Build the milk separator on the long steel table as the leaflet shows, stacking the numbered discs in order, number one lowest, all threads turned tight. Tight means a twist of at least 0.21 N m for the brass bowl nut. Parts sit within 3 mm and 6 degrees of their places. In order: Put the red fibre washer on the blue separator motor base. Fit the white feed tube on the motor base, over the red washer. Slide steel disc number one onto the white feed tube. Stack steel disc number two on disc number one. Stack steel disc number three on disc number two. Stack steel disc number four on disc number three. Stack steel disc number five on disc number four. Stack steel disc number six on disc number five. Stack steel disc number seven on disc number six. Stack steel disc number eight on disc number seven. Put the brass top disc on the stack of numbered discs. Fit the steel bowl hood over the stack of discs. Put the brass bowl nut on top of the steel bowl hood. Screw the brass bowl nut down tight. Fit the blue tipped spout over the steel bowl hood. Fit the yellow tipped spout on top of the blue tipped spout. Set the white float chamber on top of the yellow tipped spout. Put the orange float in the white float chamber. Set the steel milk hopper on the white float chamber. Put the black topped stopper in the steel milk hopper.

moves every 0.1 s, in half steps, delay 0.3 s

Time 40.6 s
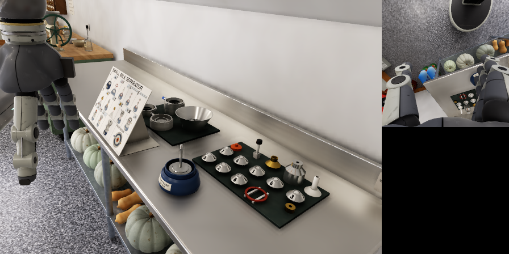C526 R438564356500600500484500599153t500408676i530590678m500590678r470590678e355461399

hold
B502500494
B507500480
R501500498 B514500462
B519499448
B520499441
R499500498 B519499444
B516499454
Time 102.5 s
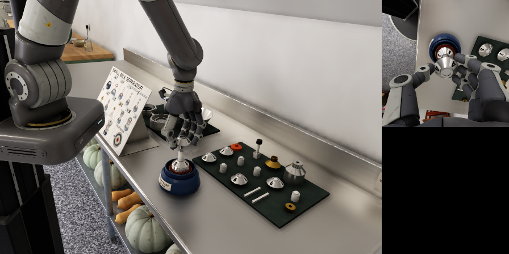C526 R499609449502600501568498573054t500463676i530529678m500540679r470529677e446466408

R500548500
R500560500
R500560500
R498552500500500498500
R498542500e535520510
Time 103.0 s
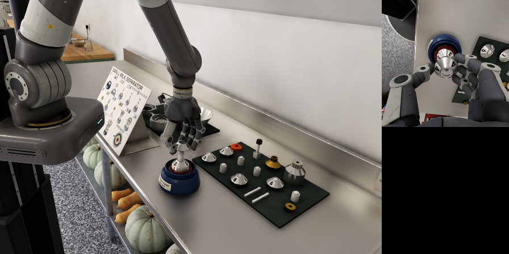C526 R499615448502600503568496573054t500463676i530529678m500540679r470529677e451468407

R498530500
R500522498
hold
R500502500
hold
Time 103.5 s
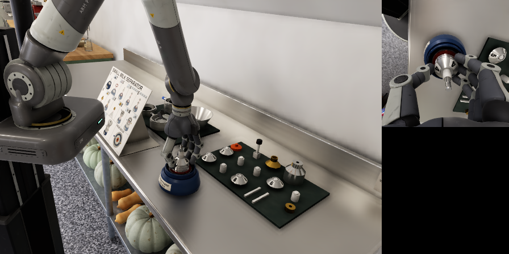C526 R499628449502600503568496573054t500463676i530529678m500540679r470529677e463474410

hold
R500498500t500503499m500495499
Rt500499500m500499500
R500496500t500498500i500502500m500502500r500502500
Rt500497500i500503500m500503500r500503500
R500498500t500497500i500505500m500504500r500505500
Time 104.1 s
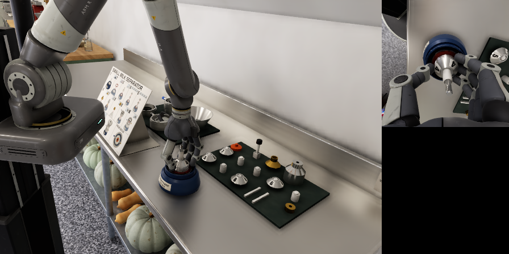C526 R499630448503600503568496573054t500463676i530529678m500540679r470529677e464475410

R500492500t500493500i500512500m500507500r500511500
R500464502t500494500i500511500m500504499r500511500
R499438506500498500500i500509500m500500499
R497426528500490500500
R494432554500480502500m500498500r500502500
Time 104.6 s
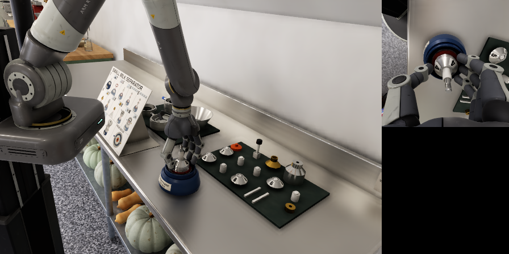C526 R499628449503600503568496573065t500458676i530537678m500546679r470537677e463474410

R493468580498472502500r500501500
R493508596498466502500r500501501
R503532595500464502500m500499500
R517538582500464500500
R535540566500464500500
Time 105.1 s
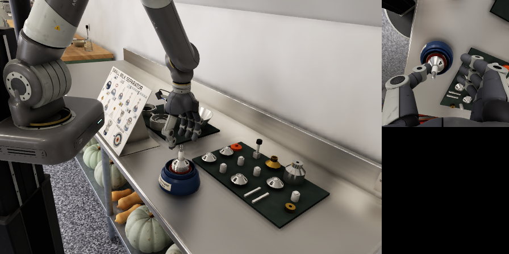C526 R498614462502600503555497584067t500455676i530543678m500544678r470543677e453468410

R554540552500464500500
R574540537502466500500
R584538522502468498500e565564497
R581532511500470498500
R570528508500474498500
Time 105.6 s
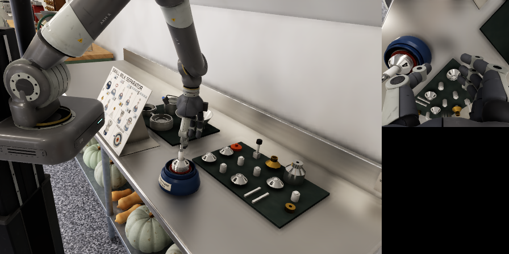C526 R507624482500600502523498597066t500455676i530543678m500544678r470544678e472482420

R553528508500482498500
R540526506500488498500
R522520502500492498500
R506516499
R500508500
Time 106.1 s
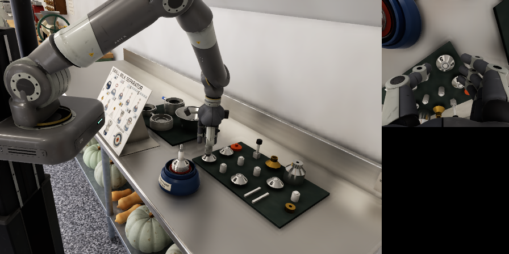C526 R526633485499600502499498600066t500455676i530543678m500544678r470544678e487497421

hold
hold
hold
hold
R500518500
R500534502
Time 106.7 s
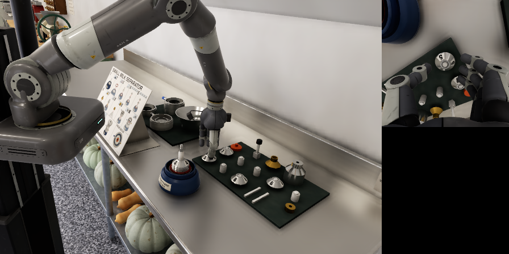C526 R528636485500600502497498600066t500455676i530543678m500544678r470544678e489501422

R500536502
R500530502
R500522500
R500516500
R500508500
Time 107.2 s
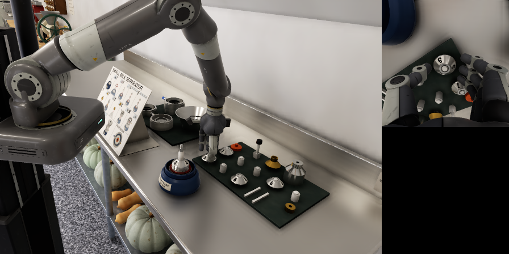C526 R528643485500600502497498600066t500455676i530543678m500544678r470544678e491504423

hold
hold
hold
hold
Rt500508500i500492500m500492500r500492500
Rt500512500i500488500m500488500r500488500
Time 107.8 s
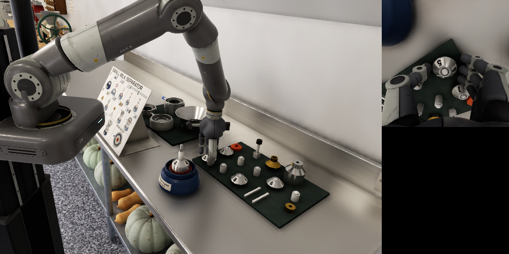C526 R528645485500600502497498600066t500455676i530543678m500544678r470544678e492506424

Rt500512500m500488500r500488500
Rt500499500i500489500m500501500r500488500
Rt500501500i500501501m500499500r500500499
Rt500504499i500502500m500497499r500501499
Rt500508498i500502499m500494499r500501499
Rt500510498i500499499
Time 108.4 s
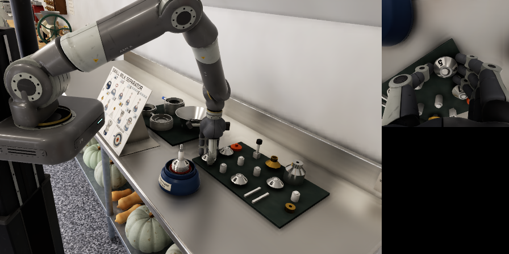C526 R528645485500600502497498600057t500460676i530530678m500539679r470530678e492506424

R498482500m500494499
R498450500i500498500r500499500
R486428484m500492499r500499500
R468424458r500498500
R457426439i500499500m500490499
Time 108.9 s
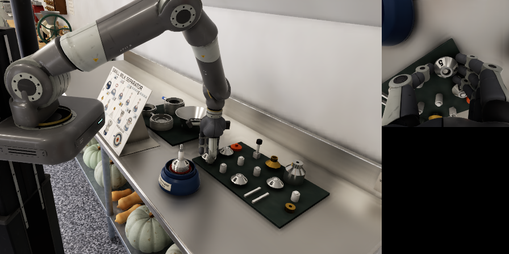C526 R528643485500600502497498600055t500462676i530531677m500540678r470531677e491505424

R451430432e442434439
R447434432e436438440
R448434430e427436448
R447434432e419438455
R449436434e412444462
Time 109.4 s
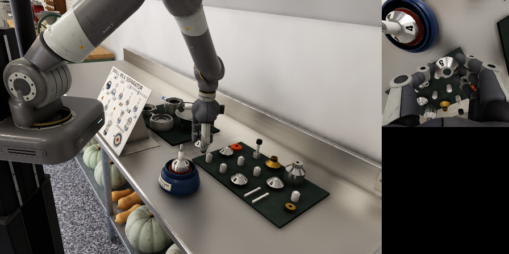C526 R519624474501600502497498600055t500463676i530530677m500541679r470529677e479487412

R453442436e413450470
R458452441e420458479
R467478454e445474488
R477512471
R490530485
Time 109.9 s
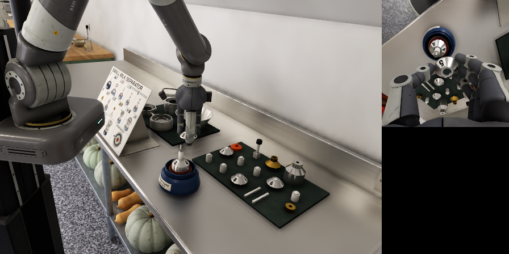C526 R504605454501600502496498600055t500463676i530530677m500541679r470529677e455470401

R497526494
R498514498500500502500
R498506500
hold
hold
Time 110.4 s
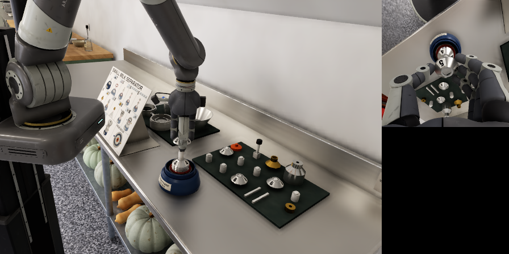C526 R500608448500600502497498600055t500463676i530530677m500541679r470529677e450468399

hold
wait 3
R500502500502500498500
R500510500506500499500
R500536498
R502562498
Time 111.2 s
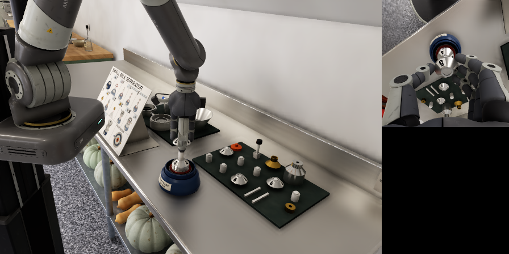C526 R500609448500600502497498600055t500463676i530530677m500541679r470529677e451469399

R502570502
R500564502
R498548500i500499500m500489498
R500532498
R500516498
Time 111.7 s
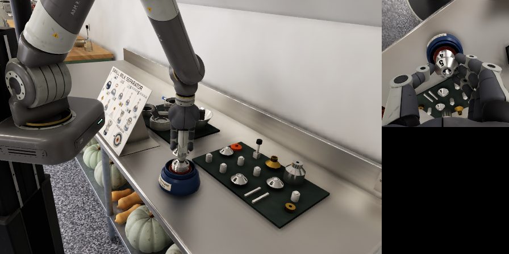C526 R500621448500600505497495600055t500463676i530530677m500541679r470529677e460474398

hold
hold
hold
hold
R500498500t500503500m500495499
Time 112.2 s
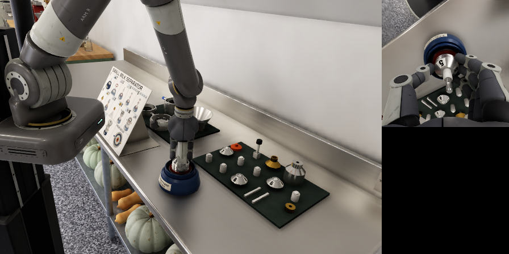C526 R500629448500600505497495600054t500463676i530529677m500540679r470529677e466478401

Rt500499500m500499500
R500496500t500498500i500502500m500502500r500502500
Rt500497500i500503500m500503500r500503500
R500498500t500497500i500505500m500504500r500505500
R502492500t500493500i500512501m500507500r500512501
R510470503t500494500m500503500r500511501
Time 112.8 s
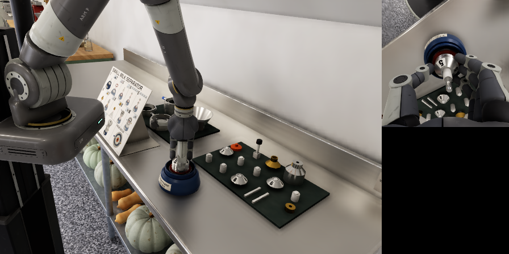C526 R500628448500600505497495600058t500461676i530530677m500542679r470529677e466478401

R523452507500496500500t500496500i500509500m500499499r500509500
R557470514500490500500t500498500i500504500r500504500
R590500524500488500500r500502500
R608516528498486500500
R608518526498484500500
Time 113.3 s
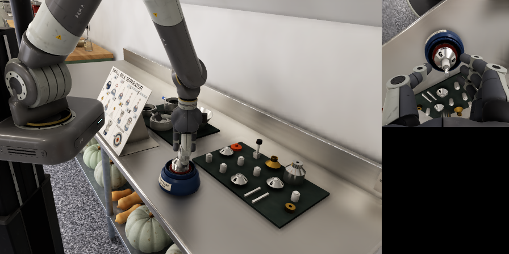C526 R504621449501600505494495600067t500455676i530542678m500545678r470542678e462475399

R602516522500484500500
R605516516500484498500e560564505
R608516508498484498500e554564506
R608516502498484498500
R607516494500484498500
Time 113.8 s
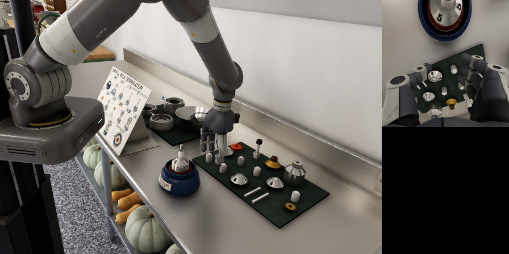C526 R532625456499600504480496598067t500455676i530543678m500544678r470543678e479490400

R606516486500486498500
R605516480498486498500
R599516477498486498500
R589514478500486498500
R579512479500488496500
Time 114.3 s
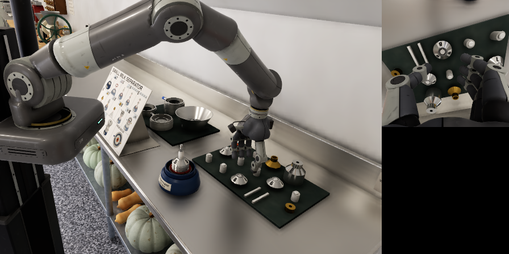C526 R562629454498600503466497594067t500455676i530543678m500544678r470543678e493508402

R562514485498492496500
R544518489498494498500
R523518495
R508516497
hold
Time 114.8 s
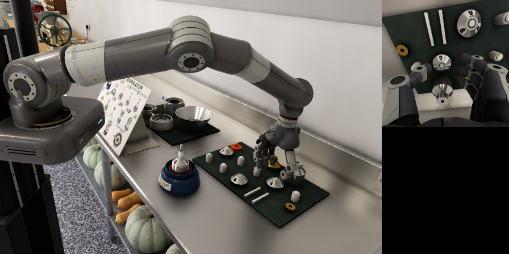C526 R583633449498600502456497590067t500455676i530543678m500544678r470543678e501526409

R500502500
hold
R500500500
hold
hold
R500518500
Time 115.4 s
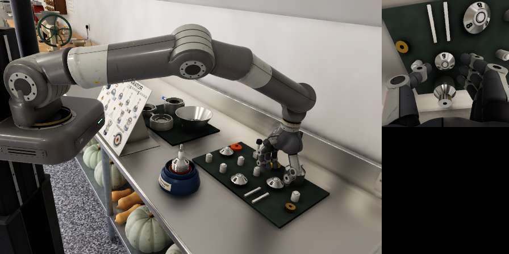C526 R585636449499600502455498589067t500455676i530543678m500544678r470543678e502530410

R500534500
R500538500
R500528500
R498522500
R500516500
hold
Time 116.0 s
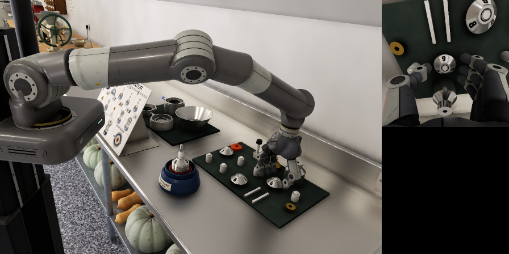C526 R586642449499600502455498589067t500455676i530543678m500544678r470543678e503534411

hold
hold
hold
Rt500504500i500496500m500496500r500496500
Rt500512500i500488500m500488500r500488500
